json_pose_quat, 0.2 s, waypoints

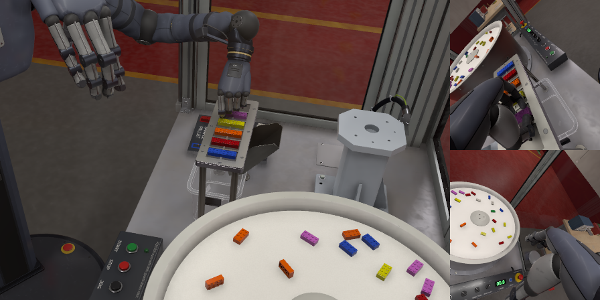R 610 -10 1381, 0 0 -100, 100 0 0, 96, tips 15 -12 123, 21 106 124, 4 106 125, -13 107 122, -28 104 102. L 380 469 972, 1 -3 -100, -60 80 -3, 4, tips 18 -33 107, 18 -59 109, 7 -45 63, -10 -42 56, -22 -42 51. Base. Camera 1146 -297 1721, -55 56 -62, 68 73 6
{"right": {"position": [0.610, -0.010, 1.381], "rotation": [0.000, 0.707, 0.707, 0.000], "gripper": 0.096, "thumb": [0.015, -0.012, 0.123], "index": [0.021, 0.106, 0.124], "middle": [0.004, 0.106, 0.125], "ring": [-0.013, 0.107, 0.122], "little": [-0.028, 0.104, 0.102]}, "left": {"position": [0.380, 0.469, 0.972], "rotation": [0.000, 0.318, -0.948, 0.017], "gripper": 0.004, "thumb": [0.018, -0.033, 0.107], "index": [0.018, -0.059, 0.109], "middle": [0.007, -0.045, 0.063], "ring": [-0.010, -0.042, 0.056], "little": [-0.022, -0.042, 0.051]}, "base": [0.000, 0.000, 0.000]}

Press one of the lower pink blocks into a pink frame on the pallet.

{"left": {"position": [0.381, 0.469, 0.974], "rotation": [-0.001, 0.318, -0.948, 0.010], "gripper": 0.000, "thumb": [0.021, -0.053, 0.094], "index": [0.023, -0.039, 0.095], "middle": [0.007, -0.045, 0.062], "ring": [-0.011, -0.043, 0.056], "little": [-0.021, -0.042, 0.051]}}
